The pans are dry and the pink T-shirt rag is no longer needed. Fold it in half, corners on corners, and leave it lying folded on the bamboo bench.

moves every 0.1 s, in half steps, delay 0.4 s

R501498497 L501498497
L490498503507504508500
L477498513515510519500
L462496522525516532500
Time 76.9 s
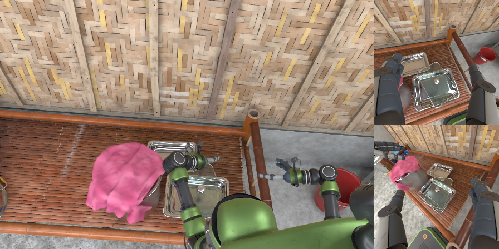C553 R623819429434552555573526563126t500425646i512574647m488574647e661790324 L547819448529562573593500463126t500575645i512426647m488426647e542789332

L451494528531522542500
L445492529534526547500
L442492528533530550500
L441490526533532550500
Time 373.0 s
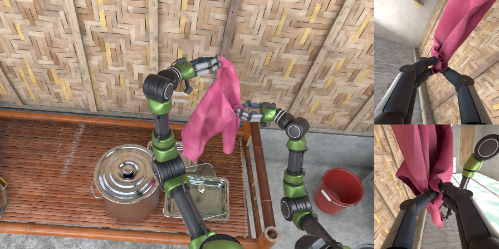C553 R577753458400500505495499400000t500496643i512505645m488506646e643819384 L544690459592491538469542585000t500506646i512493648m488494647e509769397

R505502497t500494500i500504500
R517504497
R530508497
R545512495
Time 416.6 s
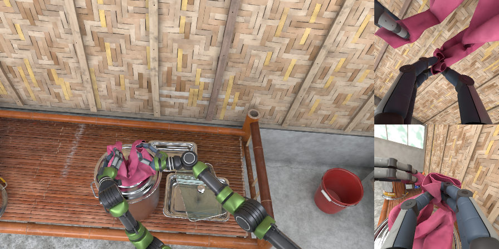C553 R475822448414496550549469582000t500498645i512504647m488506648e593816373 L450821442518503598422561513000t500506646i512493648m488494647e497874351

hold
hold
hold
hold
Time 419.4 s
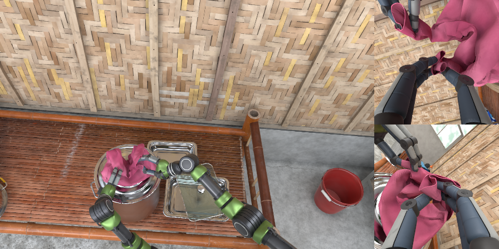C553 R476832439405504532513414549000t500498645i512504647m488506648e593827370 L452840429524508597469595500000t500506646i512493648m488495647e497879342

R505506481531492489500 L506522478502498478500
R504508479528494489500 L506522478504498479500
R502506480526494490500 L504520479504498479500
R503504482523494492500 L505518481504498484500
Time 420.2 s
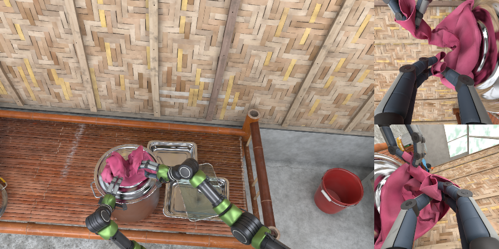C553 R477835434404506526499402520000t500498645i512504647m488506648e593836366 L453848423524501597493600501000t500506646i512493648m488495647e501883336

hold
hold
hold
hold
hold
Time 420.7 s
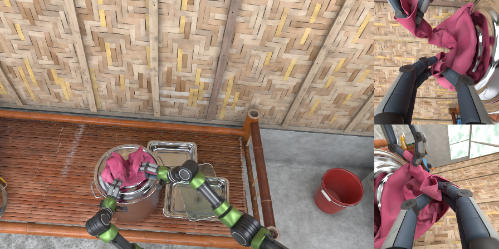C553 R477835433404507525497401516000t500498645i512504647m488506648e592837365 L453849422524499597496600502000t500506646i512493648m488495647e502884336

R495506491504500500500 L496496500501502506500
R485514486508500498500 L489494501501502511500
R478522478507502496500 L486492503502502515500
R475522477507502496500 L485492502503502517500
R477522476507502496500 L486492503503504517500
R478522478509502495500 L486492503503504517500
R478522478509502495500 L484492504503502517500
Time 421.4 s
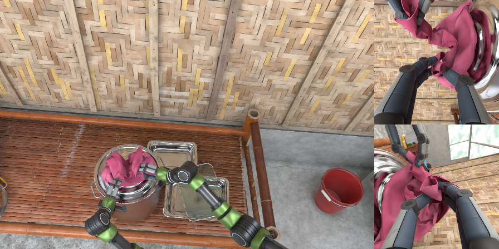C553 R474838431404508526496401513000t500498645i512504647m488506648e591837364 L451848422525500597490599503000t500506646i512493648m488495647e500883336

R476522479507500496500 L484492504501502518500
R476520479507500496500 L484492504501502518500
R477520481507502496500 L486492503503504517500
R478520478507502496500 L486492503503504517500
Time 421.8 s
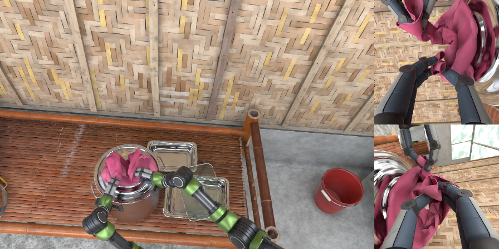C553 R470842427404509527493401509000t500498645i512504647m488506648e589837361 L448848423527501596480598504000t500506646i512493648m488495647e498882337

R479518480507502496500 L486494503503502517500
R487512485
L497496499501500506500
hold
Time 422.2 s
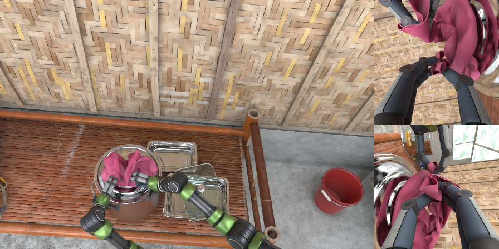C553 R465846424405510528491401505000t500498645i512504647m488506648e587836359 L446847424529503596470595506000t500506646i512493648m488494647e497880338

hold
hold
R502500496i500478487
R503502498t500517489i500487492m500484491
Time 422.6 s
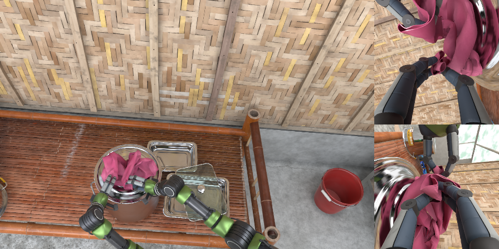C553 R464848423405511529490401504000t500498645i512504647m488506648e586835358 L445846425529504596466594507000t500506646i512493648m488494647e496880338

R505504497t500495498i500505498m500502497
R505506497t500483500i500515499m500514498
R502506496t500479501i500518500m500517499
R502504496t500481502i500515501m500515501
R502504496t500491501i500508501m500507501
R503504498i500502500
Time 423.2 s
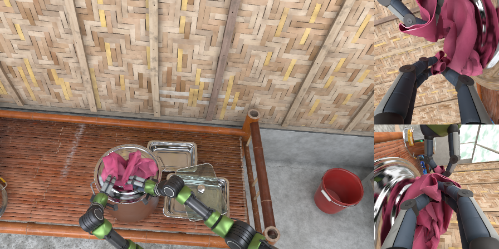C553 R464849423405511529490401504000t500495644i512508646m488508646e586836357 L445846425529504596466594507000t500506646i512493648m488494647e496880338

R503504498
R505504497t500501500
R509504495
R515502494
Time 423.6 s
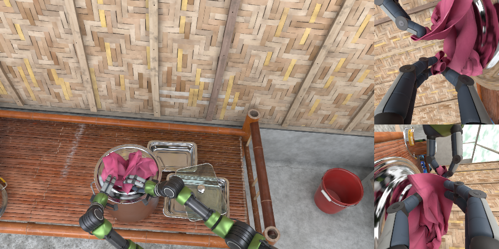C553 R464850423405511529490401504031t500475646i512523647m488523647e586836357 L445846425529504596466594507000t500506646i512493648m488494647e496880338

R523500492
R533500488
R540500486
R548500484
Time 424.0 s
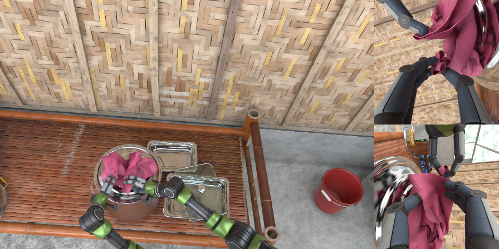C553 R465851422405511529490401504030t500476646i512523646m488523647e587838357 L445846425529504596466594507000t500506646i512493648m488494647e496880338

R556496482
R563494480
R566490478
R568490477
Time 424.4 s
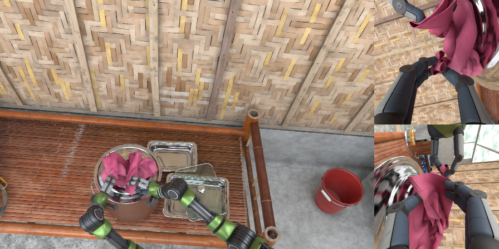C553 R471851420405511529490401504030t500476646i512523646m488523647e591848355 L445846425529504596466594507000t500506646i512493648m488494647e496880338

R560492480
R550494483
R531496489
R515496494
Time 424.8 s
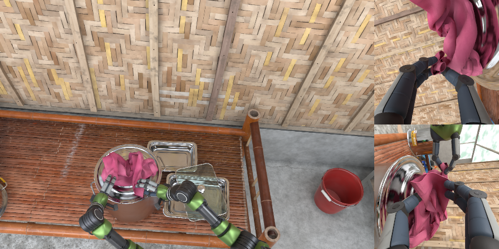C553 R480851418405511529490401504030t500476646i512523646m488523647e597859353 L445846425529504596466594507000t500506646i512493648m488494647e496880338

hold
hold
hold
hold
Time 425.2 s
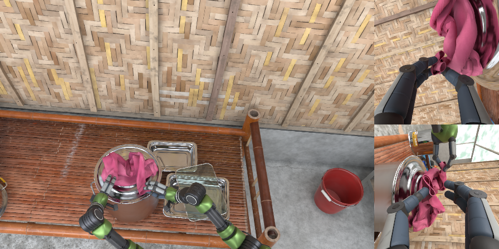C553 R488850415405511529490401504030t500476646i512523646m488523647e601864352 L445846425529504596466594507000t500506646i512493648m488494647e496880338

hold
R502496499
hold
hold
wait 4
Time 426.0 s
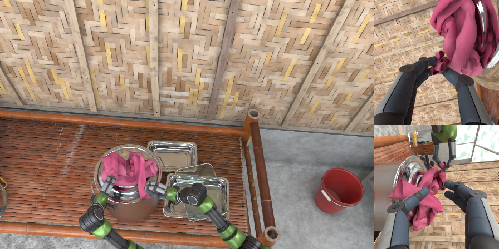C553 R488850415405511529490401504030t500476646i512523646m488523647e601864352 L445846425529504596466594507000t500506646i512493648m488494647e496880338

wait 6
R520492491491502500500 L510498494499498510500
R539488484482504501500 L519500489498494520500
R554482478473506501500 L528502484496490530500
R560482475469506502500 L534504483496488534500
R560484475467506503500 L536508482495488535500
R558486476467506503500 L538512483495488535500
R552490477469506502500 L538514485492490534500
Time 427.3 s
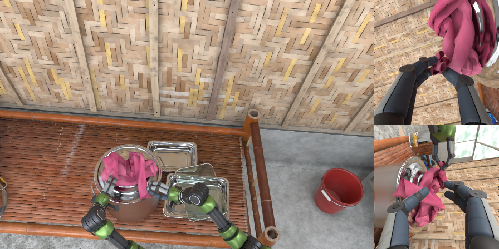C553 R493848414405513530490401512030t500476646i512523646m488523647e603866352 L447847423525507596458590504000t500506646i512493648m488494647e499882338

R543490478471506502500 L539514487489492534500
R537492481471508502500 L536512486488492535500
R536494482473508501500 L535514489486492536500
R534494483473508501500 L535516489486492536500
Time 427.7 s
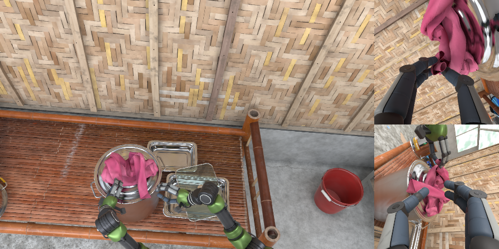C553 R504846409407518531493406534030t500476646i512523646m488523647e607870352 L454850421515517597437578496000t500506646i512493648m488494647e507887336

R532494484474508503500 L536518491487492533500
R531496485472508504500 L537518493487492533500
R531496485471508502500 L540520493487492533500
R532496484473508501500 L544524496485492534500
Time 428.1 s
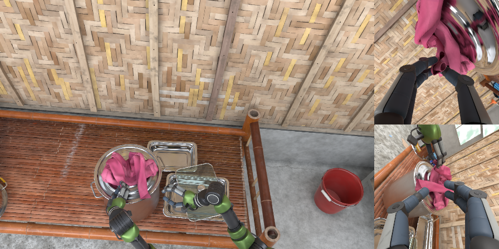C553 R509845407408522532495412547030t500476646i512523646m488523647e609872352 L458852419507526596425565488000t500506646i512493648m488494647e515891335

R534498483478508501500 L546528497481492531500
R531498482479508503500 L546528497478494531500
R528498484479508503500 L545528498480494530500
R521498488480508502500 L538526499481494527500
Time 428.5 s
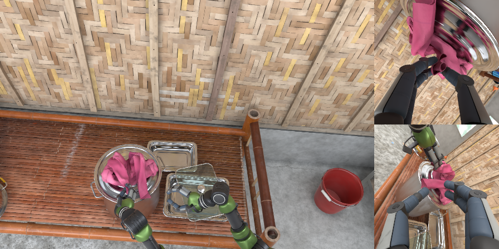C553 R514845404409526533499421562030t500476646i512523646m488523647e612873352 L465857418496534594414547479000t500506646i512493648m488494647e524895333

R517498493485506502500 L531522498485494522500
R510498494491504500500 L520512498
hold
L503500498499500503500
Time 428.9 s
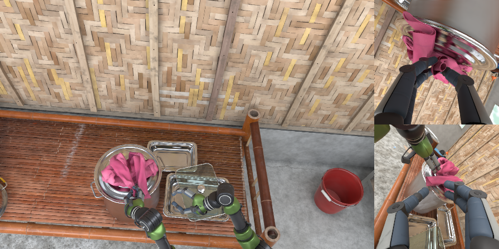C553 R519845402410529534504430571030t500476646i512523646m488523647e614876351 L472862418486544589409528471000t500506646i512493648m488494647e533897330

hold
R502498499 L502498499
hold
L502500499501496495500t500477486i500518490m500517491
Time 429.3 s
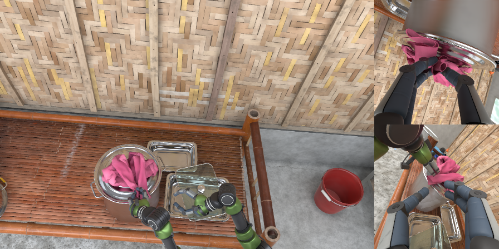C553 R520845402411531534505433574030t500476646i512523646m488523647e614876351 L474864418481547587408522469000t500506646i512493648m488494647e535898329

L503502501503492485500t500506498i500492499m500491499
L504504502503488477500t500534501i500468501m500463501
L504504502504486475500t500541502i500462501m500456501
L504504502506486474500t500536500i500468500m500464499
L504502502506486474500t500521498i500478498
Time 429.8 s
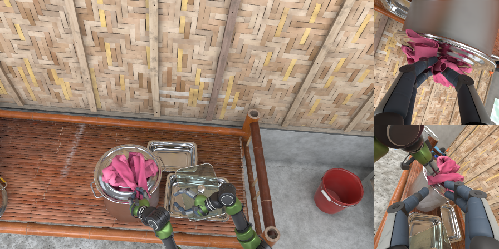C553 R520845402411531534505433574030t500476646i512523646m488523647e614876351 L474864418481547586410526466001t500508645i512490647m488490646e535898329

L502500503506486474500i500489498m500493498
L502496503506486474500
L502496503504488479500
L504498502
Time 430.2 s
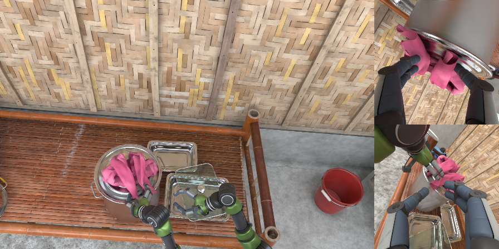C553 R520845402411531534505433574030t500476646i512523646m488523647e614876351 L475865419481547586417539461079t500548646i512454648m488451647e534897332

L506500503
L506500503501500497500
L508500502501500497500
L508500502
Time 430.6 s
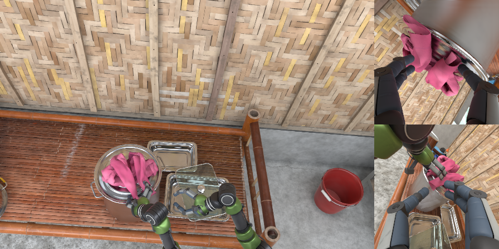C553 R520845402411530534505433574030t500476646i512523646m488523647e614876351 L475865419481547586425550456086t500552645i512449647m488448646e531896335

L508498502501500497500
L506498503
L509498504500502500500
L511500503498506508500
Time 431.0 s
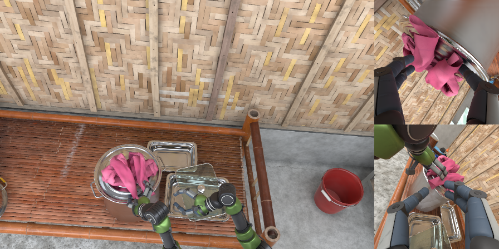C553 R520845402411531534505433574030t500476646i512523646m488523647e614876351 L475864420480547586426551456087t500552645i512449647m488448646e531896335

L511500503498508513500
L510500501497510515500
L511498499498510517500
L511500499497510518500
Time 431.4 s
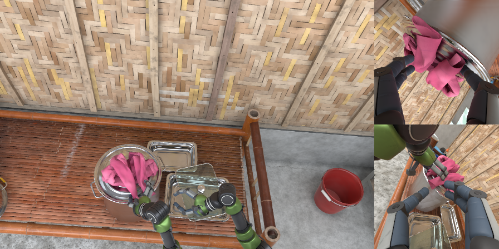C553 R520845402411531534505433574030t500476646i512523646m488523647e614876351 L477864421481547586425550456087t500553645i512449647m488448646e532896335

L512500498497510518500
L512500500497510518500
L512500500497510518500
L512502498496510521500
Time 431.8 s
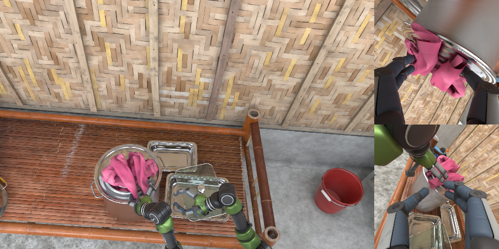C553 R520845402411531534505433574030t500476646i512523646m488523647e614876351 L478865421481547586418541460087t500553645i512449647m488448646e534897333

L512504498496510521500
L514504497497512523500
L512506498497512523500
L512506498497512523500
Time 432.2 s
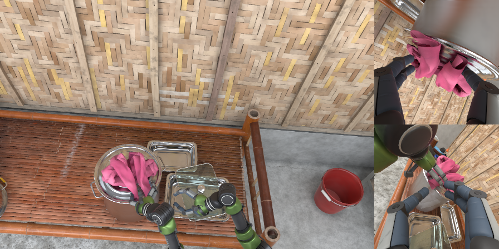C553 R520845402411531534505433574030t500476646i512523646m488523647e614876351 L480865421481547586412531464087t500553645i512449647m488448646e536898331

L510504497498510520500
L507504496497508515500
L504504495496508514500
L504504495498508513500
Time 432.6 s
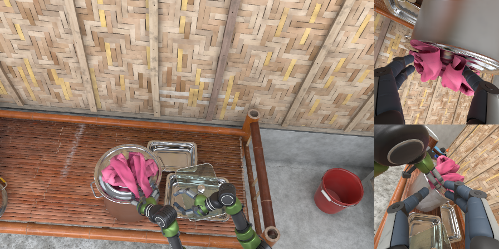C553 R520845402411531534505433574030t500476646i512523646m488523647e614876351 L482867421481547586406518470087t500553645i512449647m488448646e540899326

L502502496499506510500
L502500496
hold
hold
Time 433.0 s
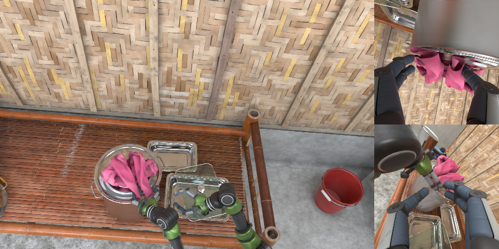C553 R520845402411531534505433574030t500476646i512523646m488523647e614876351 L483868420481547586404509474087t500553645i512449647m488448646e542899323

L502498499i500499500
L500498504499500503500t500502500i500497500m500498500
L499498510
L496500516499498505500
L496498521499498505500
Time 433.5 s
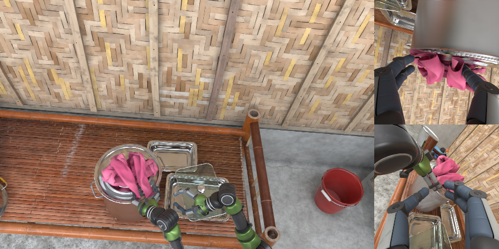C553 R520845402411531534505433574030t500476646i512523646m488523647e614876351 L483868420481547586403506476087t500553645i512449647m488448646e542900322

L496498521499498507500m500499500
L496498516
L498498508
hold
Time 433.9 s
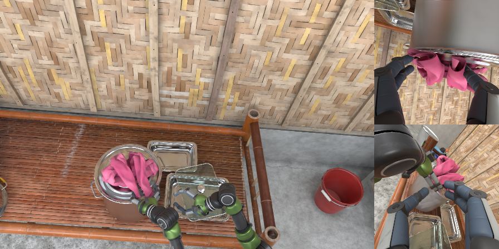C553 R520845402411531534505433574030t500476646i512523646m488523647e614876351 L482868423480547586403504475091t500555645i512446647m488447646e541899324

hold
hold
Lt500495500i500505500m500506500
L502498499
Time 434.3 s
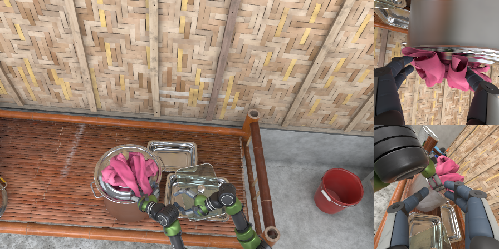C553 R520845402411531534505433574030t500476646i512523646m488523647e614876351 L481868425478547586403502475091t500555645i512446647m488446646e541899325

Lt500495500i500505500m500506500
Lt500495500i500505500m500506500
Lt500495500i500505500m500506500
Lt500495500i500505500m500506500
Lt500495500i500505500m500505500
Lt500495500i500505500m500505500
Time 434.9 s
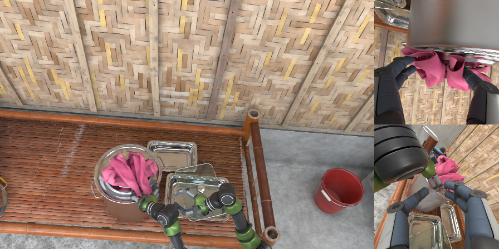C553 R520845402411531534505433574030t500476646i512523646m488523647e614876351 L481868425478547586403502475081t500550645i512451647m488452646e541899325

Lt500495500i500505500m500505500
Lt500495500i500505500m500505500
Lt500495500i500505500m500505500
Lt500495500i500505500m500505500
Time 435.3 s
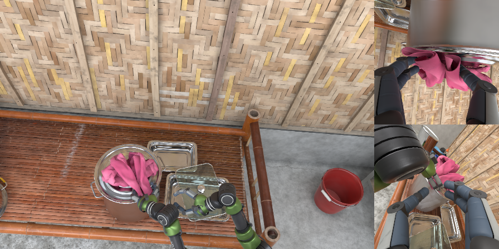C553 R520845402411531534505433574030t500476646i512523646m488523647e614876351 L481868425478547586403502475068t500544645i512457647m488459646e541899325

Lt500495500i500505500m500505500
Lt500495500i500505500m500505500
Lt500495500i500505500m500505500
Lt500495500i500505500m500505500
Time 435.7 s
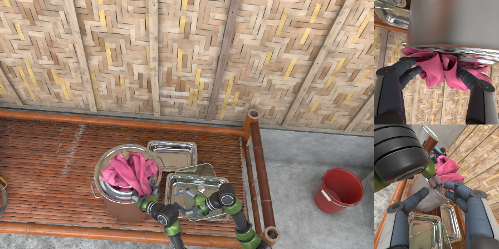C553 R520845402411531534505433574030t500476646i512523646m488523647e614876351 L481868425478547586403502475057t500538645i512463647m488465646e541899325

Lt500495500i500505500m500505500
Lt500495500i500505500m500505500
Lt500495500i500505500m500505500
Lt500495500i500505500m500505500
